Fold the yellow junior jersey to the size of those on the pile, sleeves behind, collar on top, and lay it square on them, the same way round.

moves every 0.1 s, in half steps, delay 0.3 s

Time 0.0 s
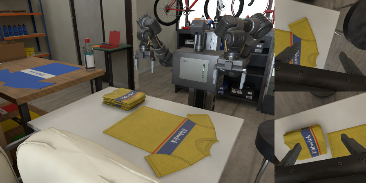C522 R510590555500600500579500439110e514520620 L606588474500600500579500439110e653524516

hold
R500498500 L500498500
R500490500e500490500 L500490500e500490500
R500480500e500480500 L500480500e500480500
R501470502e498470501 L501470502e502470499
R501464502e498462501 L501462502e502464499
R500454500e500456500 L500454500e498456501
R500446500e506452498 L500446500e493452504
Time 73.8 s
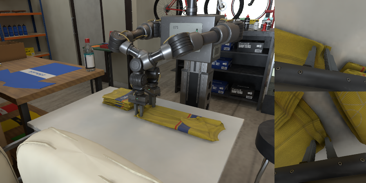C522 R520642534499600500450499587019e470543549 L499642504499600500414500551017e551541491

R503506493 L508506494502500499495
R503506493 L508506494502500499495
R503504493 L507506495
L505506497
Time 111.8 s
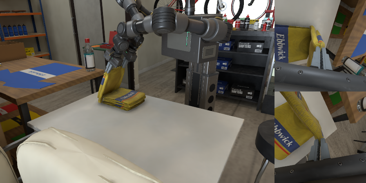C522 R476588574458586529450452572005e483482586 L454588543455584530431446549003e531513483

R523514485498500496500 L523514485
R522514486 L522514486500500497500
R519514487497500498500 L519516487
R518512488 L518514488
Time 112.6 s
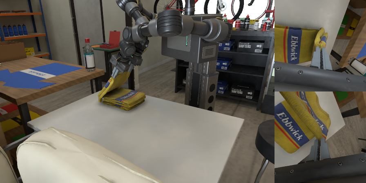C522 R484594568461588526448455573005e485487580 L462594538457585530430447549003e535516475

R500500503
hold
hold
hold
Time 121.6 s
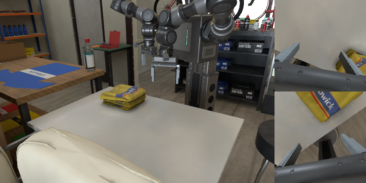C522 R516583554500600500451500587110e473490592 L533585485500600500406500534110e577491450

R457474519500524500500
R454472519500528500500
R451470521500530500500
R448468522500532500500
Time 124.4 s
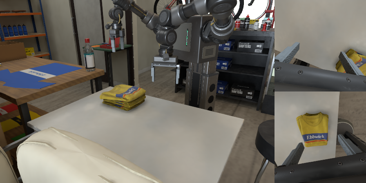C522 R466561568501600500545500589084e467478627 L532585485500600500406500534110e577491450

R460552452499508502488
R459554451500506500500e496536443
R459554451500506500487
R459556451499506502500
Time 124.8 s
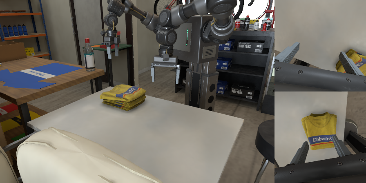C522 R458572557500600500549500587053e464485617 L533585485500600500406500534110e577491450

R461558455499506502489
R464560457
R465560460500504500492
R468560465
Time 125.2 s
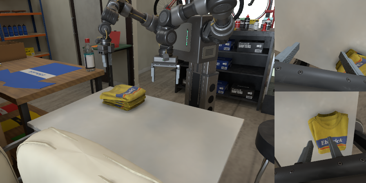C522 R450582549500600500552500585034e464494605 L533585485500600500406500534110e577491450

R473560469499504502493
R479560475
R479558481499502502495
R482556484
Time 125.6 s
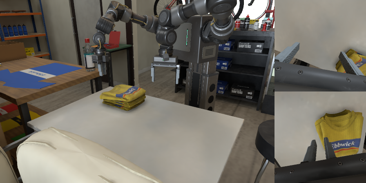C522 R444594541501600501554499584015e464505595 L532585485500600500406500534110e577491450

R485554487
R488552489
R489548492500500500491
R490546493
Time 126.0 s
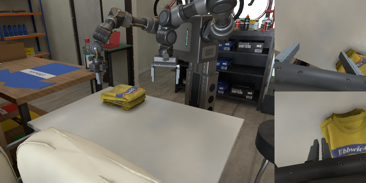C522 R440606537500600500555500583009e465514590 L533585485500600500406500534110e577491450

R492544494e502546487
R495542497e501544491
R498540499
R498534499
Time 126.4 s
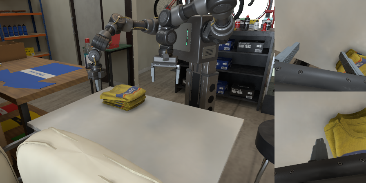C522 R437615535501600500555499584000e466523586 L533585485500600500406500534110e577491450

R498532499
R501530498
R502526501e501526498
R502522501e500526497
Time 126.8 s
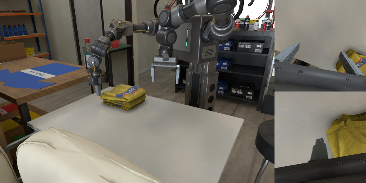C522 R437623535500600500555500583000e467530584 L532585485500600500406500534110e577491450

R499520502
hold
hold
hold
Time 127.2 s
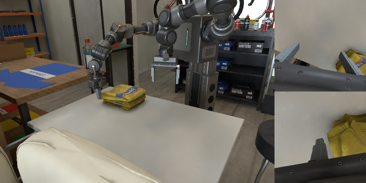C522 R437628535500600500555500583000e467535584 L533585485500600500406500534110e577491450

R502500501
R502500504
R504500508
R504498508
R506498509
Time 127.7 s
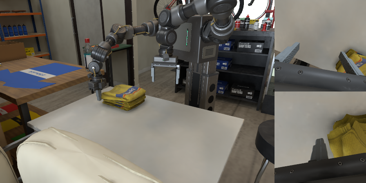C522 R437629535500600500555500583000e467535584 L533585485500600500406500534110e577491450

R506498509
R507498510
R507498510
R507498510
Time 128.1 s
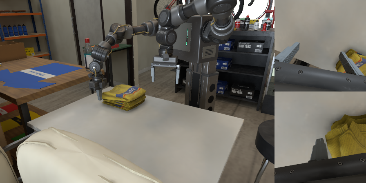C522 R438629537500600500555500583000e465534587 L533585485500600500406500534110e577491450

R506498512
R509496511
R509494511
R507494510
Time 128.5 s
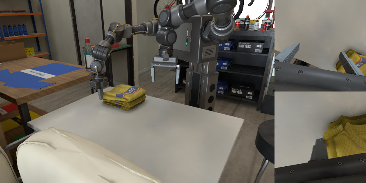C522 R439629539500600500555500583000e463533590 L533585485500600500406500534110e577491450

R506494509
R506492509
R506492509
R504494508
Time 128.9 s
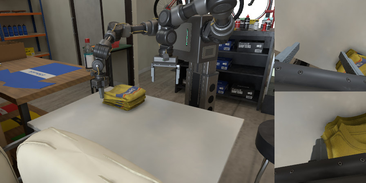C522 R441628541500600500555500583000e461531592 L533585485500600500406500534110e577491450

R504496505
R503496502
hold
hold
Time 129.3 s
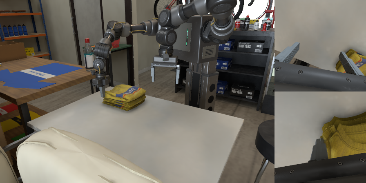C522 R442627542500600500555500583000e460530595 L533585485500600500406500534110e577491450

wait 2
R498498499
R498496496
R495492494
R495488494
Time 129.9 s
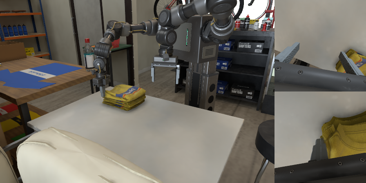C522 R442626542500600500555500583000e460530595 L533585485500600500406500534110e577491450

R495484494
R496480495
R497476498
R498472499500500500510
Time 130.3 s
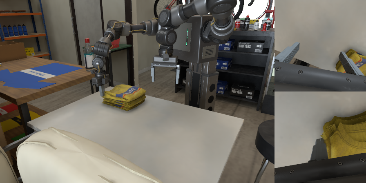C522 R441624541500600500555500583000e461529593 L533585485500600500406500534110e577491450

R500464500500500500506
R502456501500500500511
R502442504
R504432508500500500520
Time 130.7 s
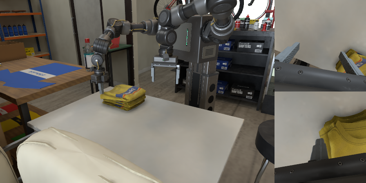C522 R441619541500600500555500583010e461525594 L533585485500600500406500534110e577491450

R507424510
R508422513500500500510
R508422513
R511426515500500500512e504442522
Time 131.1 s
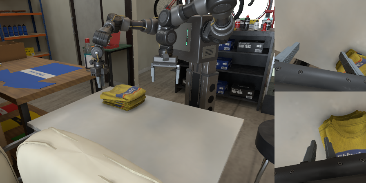C522 R441606542500600500555500584022e460516597 L533585485500600500406500534110e577491450

R513430519e509432526
R519430526500500500512e509432529
R522432531e506442536
R526434536501500498512e507444542
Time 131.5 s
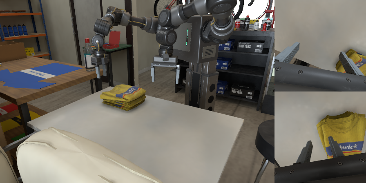C522 R443591545500600500555501583044e461504602 L532585485500600500406500534110e577491450

R528438540e508448545
R530440541500500500512e511444547
R532442542e511448550
R533444543501500498511e514448549
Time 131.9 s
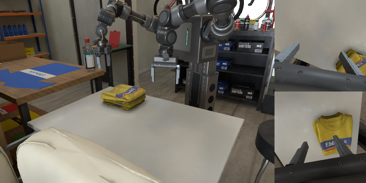C522 R448577552500600500555500583069e462493610 L533585485500600500406500534110e577491450

R533448543501500498500e514456546
R532452542501500498510e514460546
R530458541e516460546
R528460540500500500507e522456542
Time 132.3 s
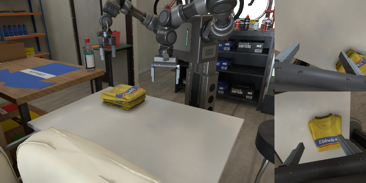C522 R456565561500600500555500584099e465482620 L533585485500600500406500534110e577491450

R528464537e519464538
R524470532e516476533
R513482519
hold
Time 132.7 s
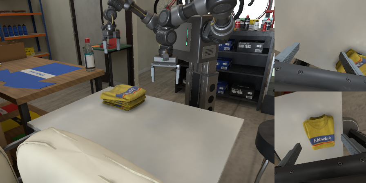C522 R461558568499600500555501584109e468474629 L533585485500600500406500534110e577491450

hold
hold
hold
hold
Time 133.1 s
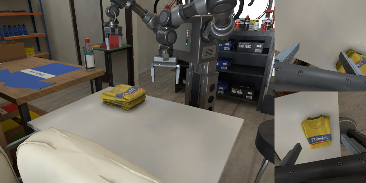C522 R462556570500600500555500584109e470473632 L532585485500600500406500534110e577491450

hold
hold
hold
hold
